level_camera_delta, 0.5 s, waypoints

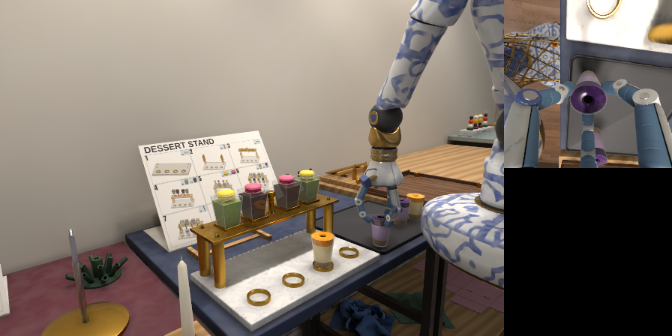R 310 322 807, 0 100 0, -25 0 97, 42, tips 0 -28 146, 25 14 146, -26 15 146. Base. Camera 399, -1 22 98, 100 4 0

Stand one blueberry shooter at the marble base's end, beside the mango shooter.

R485452489500500500486t500507498i491495497m509494497
